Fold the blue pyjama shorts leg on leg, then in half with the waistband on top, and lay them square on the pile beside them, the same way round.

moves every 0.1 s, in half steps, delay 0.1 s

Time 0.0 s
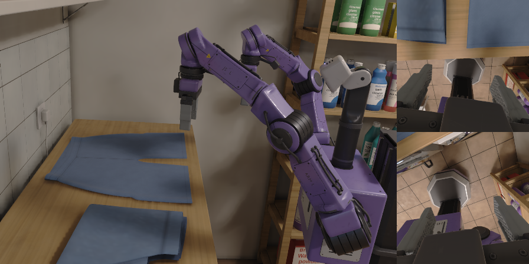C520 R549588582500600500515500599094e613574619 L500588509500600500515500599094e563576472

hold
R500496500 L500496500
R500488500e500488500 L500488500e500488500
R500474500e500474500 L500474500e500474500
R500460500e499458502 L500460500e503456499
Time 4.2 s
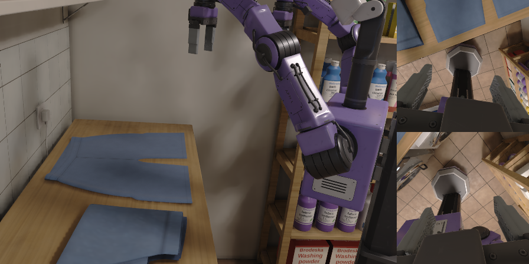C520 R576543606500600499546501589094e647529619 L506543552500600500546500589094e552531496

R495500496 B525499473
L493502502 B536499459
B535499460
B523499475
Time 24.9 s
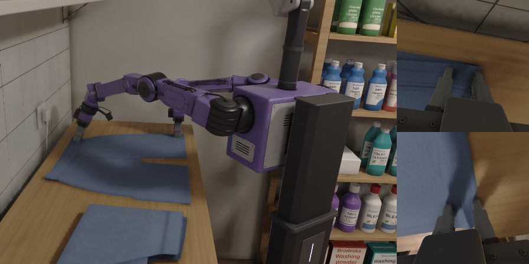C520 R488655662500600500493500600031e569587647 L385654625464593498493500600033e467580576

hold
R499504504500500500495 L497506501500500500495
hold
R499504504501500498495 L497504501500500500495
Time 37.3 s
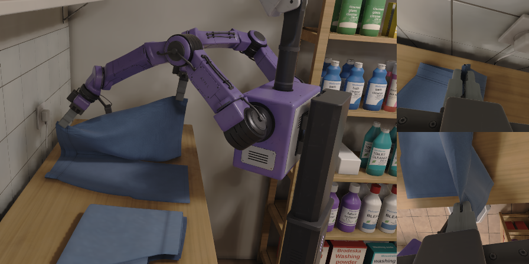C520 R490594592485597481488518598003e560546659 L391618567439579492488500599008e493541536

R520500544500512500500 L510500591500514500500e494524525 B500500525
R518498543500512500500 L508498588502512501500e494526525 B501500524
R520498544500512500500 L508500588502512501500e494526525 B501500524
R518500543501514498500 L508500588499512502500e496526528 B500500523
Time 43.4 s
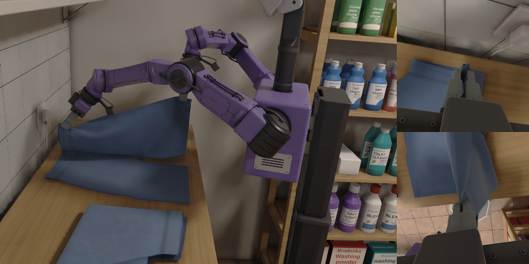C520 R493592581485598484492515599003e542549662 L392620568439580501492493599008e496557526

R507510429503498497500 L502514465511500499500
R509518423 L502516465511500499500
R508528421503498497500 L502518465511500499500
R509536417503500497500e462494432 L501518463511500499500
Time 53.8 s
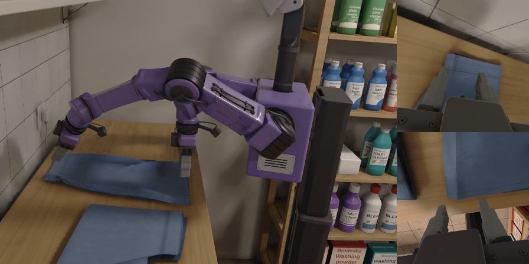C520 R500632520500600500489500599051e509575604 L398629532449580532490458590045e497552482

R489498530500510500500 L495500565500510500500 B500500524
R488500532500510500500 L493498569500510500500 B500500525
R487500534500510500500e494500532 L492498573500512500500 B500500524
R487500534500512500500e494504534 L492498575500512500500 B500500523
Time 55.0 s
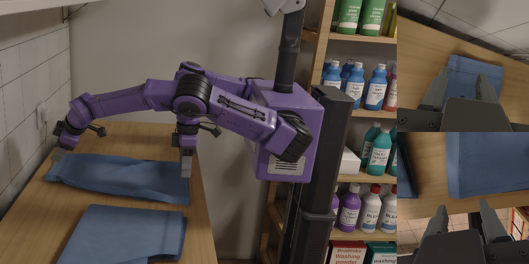C520 R500632520500600500488500599051e498573604 L398629531449580531489458590045e501562485

R495498517500506500500 L496498539
R495498515e497504516 L497500529500504500500
R496500511500504500500 L497500524500504500500
R498500508 L499500518
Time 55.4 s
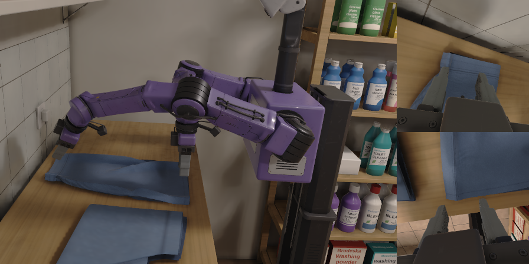C520 R499632522500600500491500600051e497572606 L398629535450580533491458590045e501564487

hold
R499500502 L501500504
hold
hold
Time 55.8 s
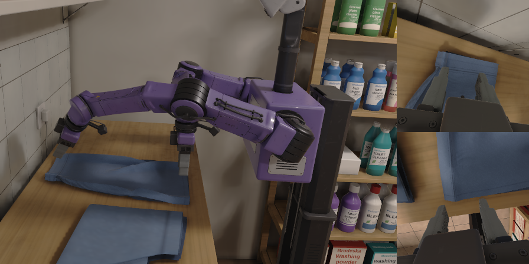C520 R499632523500600500492500600051e496573607 L397629538450580533493458590045e501565489

R497496503498498506500
R494492506496496513500 L500502500497502501500
R490486512494496519500 L500504500496502501500
R487484515493494523503 L500504500
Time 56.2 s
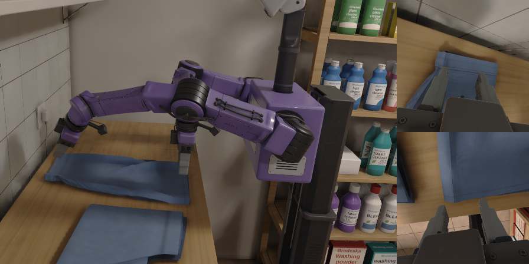C520 R498631524496600499491501600051e497572608 L397629538450580533493458591045e501565489

R483484520492494527500 L500504500495502503500
R478484523491494529500e500492540 L500504500495502503503
R473484525491494531500e501494544 L500504500493502502500
R470482529488492532500e502498549 L500506500493502502500
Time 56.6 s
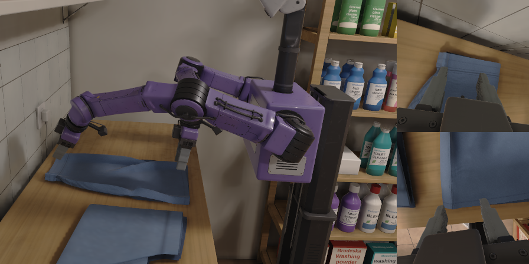C520 R495629527482598494487504599054e497570613 L397630538450581532495461592048e501565490

R465484531489492534500e502500553 L500506500493502502500
R460484536489492536504 L498506499493502502500
R455486538488492538500 L498506499493502502500
R450488541488492538500 L498506499493502502500
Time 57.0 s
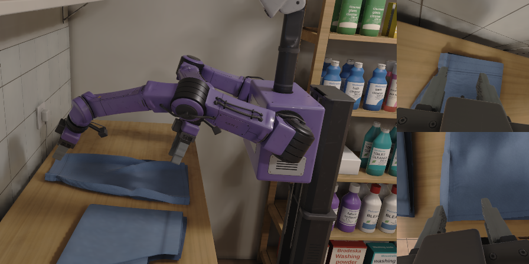C520 R490626532465593487482507598058e497570621 L397631538449581529496464593048e501565491

R447492544489492534500e507522573 L500508500493504502500
R443494549491492531500e509532572 L499508502492504504500
R434498557494494521500 L499508502492504504500
R424500564496498513504 L499508502492504504503
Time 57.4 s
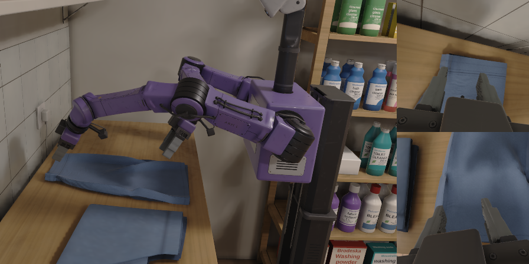C520 R481625539449583479476509597058e498573632 L397632538449582527498468595048e501566492

R412502575 L500508500491502501500
R401502583e530534580 L500508500491502501500
R393502588501500503500e533538581 L500508500491502501500
R386502591e534536573 L500508500492504504500
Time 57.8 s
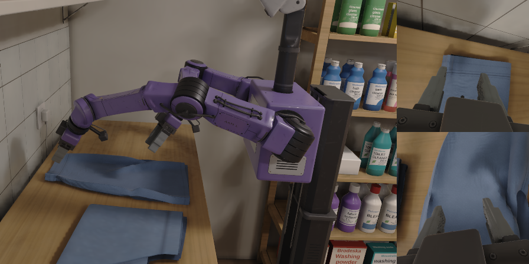C520 R467625550446581478475509596062e502577645 L397633538448582524500472596051e500566494

R382502589e529532555 L498508499492504504500
R380502584499502504503 L498508499492504504500
R380502576 L498508499491504503500
R385506567 L500508500
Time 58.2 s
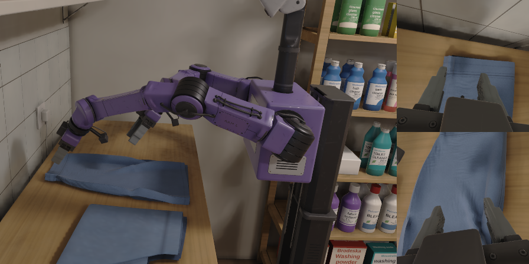C520 R449626564445580478475509596065e507583655 L397634538447582522503476597051e500566495

R391506554499500502500e498518499 L500506500491502501500
R397506543e490518486 L500506500493502502503
R402510533e487518481 L500506500491504503500
R404514527500500500500e480518471 L498508499
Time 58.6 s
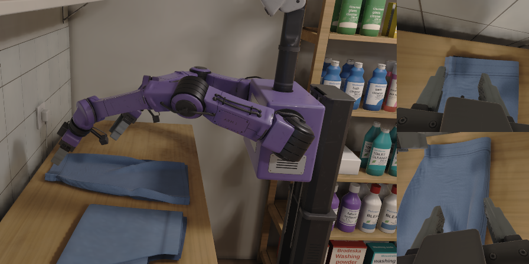C520 R431626573444580478475509596065e508586656 L397635538446582519504481598054e500566497

R409520522 L498508499492504504500
R412522519501500498500 L498506499493502502500
R417526516 L500508500493502502500
R421526513501500498500 L500506500493502502500
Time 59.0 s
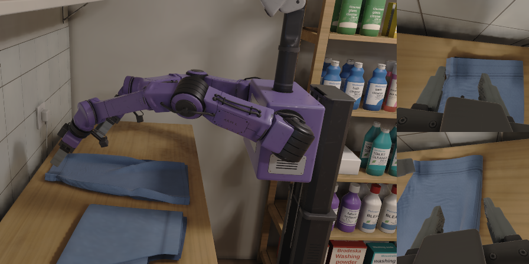C520 R416630577445581478475509596065e505588651 L396637538445582516507485599054e500566498

R424528510e475516451 L500506500493502502500
R427528505e477522447 L500506500493502502500
R434528503 L500504500495502503500
R439526500500500500500 L500502500495502503500
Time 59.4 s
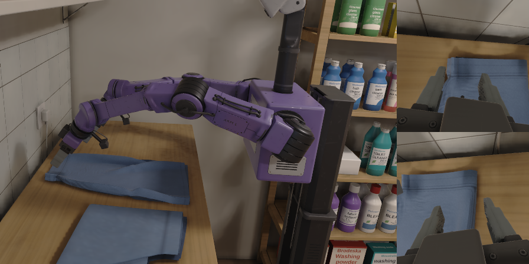C520 R404634580446581478475509596065e501590644 L396638538444582514508488599054e501567499

R446524498501500498500 L500504500496502501500
R453522496 L500504500496502501500
R466514494
hold
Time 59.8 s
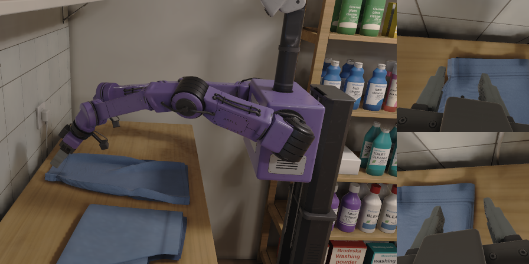C520 R395638580447582478475509596065e498593635 L396638538444582513509491599054e501567500

hold
hold
hold
hold
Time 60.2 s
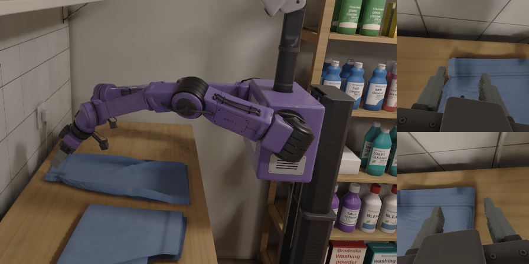C520 R394639579446582478475509596065e497593632 L396639538444582512509491599054e501567500

hold
hold
R500498500 L501500498
hold
hold
L501500498
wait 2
R495504496 L496504501
R487508496 L489510501
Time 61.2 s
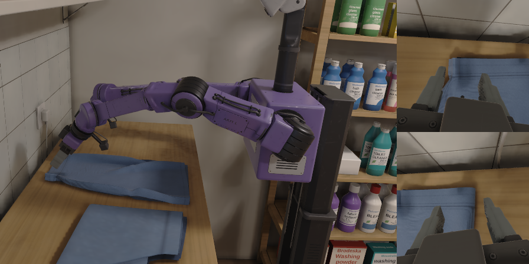C520 R394639579446582478475509596065e497593632 L396639538444582512509491599054e501567500

R479514494 L484516504
R475518492 L480520502
R477522493 L480522502
R481526494 L483524501
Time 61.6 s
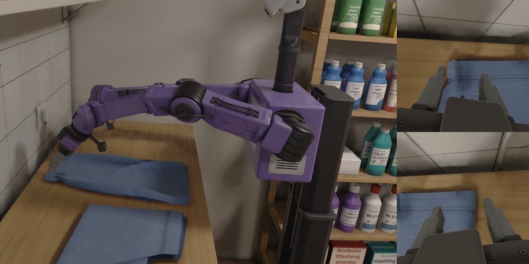C520 R391640579446582478475509596065e496594627 L394641538444582512509491599054e500571501

R487526496 L489526501
R490528497 L491526501
R492528498 L493528502
R494528500 L494528500
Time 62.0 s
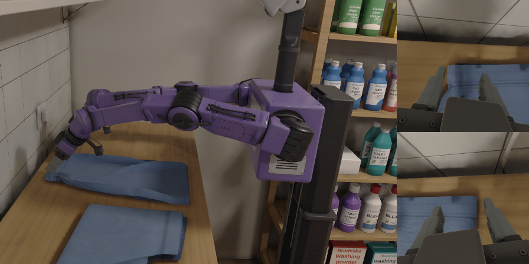C520 R388645578447582478475509596065e495595622 L392645538444582512509491599054e499577503

R496526501 L496526499
R498524499 L496524499
R500522500 L498522499
R500518500 L500518500
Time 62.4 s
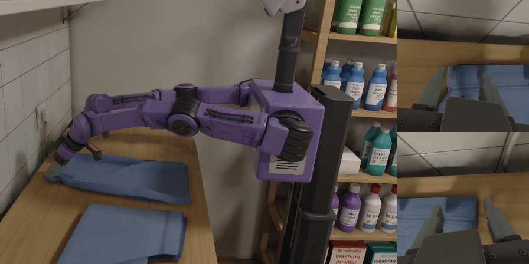C520 R387649578446582478475509596065e495597620 L391649538444582512509491599054e498582504

R500512500 L500512500
hold
hold
R500500500
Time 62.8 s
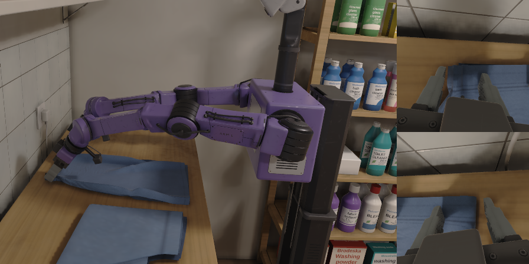C520 R387651578446582478475509596065e495598619 L391651538444582512509491599054e498584504

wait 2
R500502500 L500502500
hold
L500504500
R500502500
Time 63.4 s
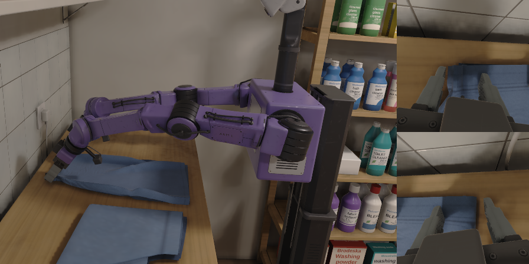C520 R387652578446582478475509596065e495598619 L391652538444582512509491599054e498584504

hold
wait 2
R500502500 L502502501
hold
R500504500 L500502500
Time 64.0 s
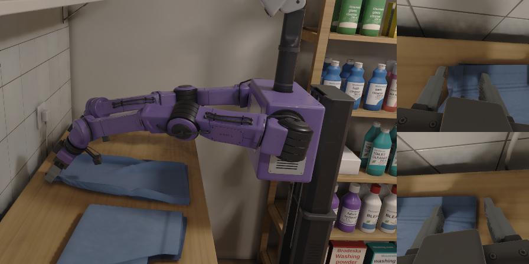C520 R387652578446582478475509596065e495598618 L391652538444582512509491599054e498585504

hold
hold
hold
hold
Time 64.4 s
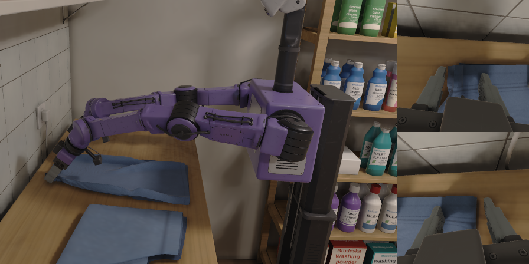C520 R387652578446582478475509596065e495598618 L391652538444582512509491599054e498585504

hold
L500502500
R500502500 L500504500
hold
hold
R500502500
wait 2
